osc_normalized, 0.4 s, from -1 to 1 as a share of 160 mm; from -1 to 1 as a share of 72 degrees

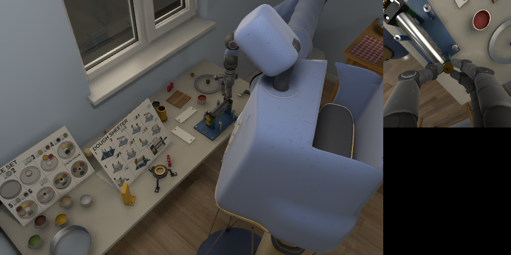R 346 -686 159, 1 0 -100, 47 -88 1, 15, tips 0 -20 177, 15 18 178, -15 18 178. Base. Camera 46 692 1523, 23 -60 -77, -93 -35 0

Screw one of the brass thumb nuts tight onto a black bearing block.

[-0.003, 0.000, 0.002, 0.002, 0.001, 0.088, 0.66, 0.000, -0.052, 0.001, 0.000, 0.045, -0.004, 0.000, 0.044, 0.004, 0.000, 0.000, 0.000]
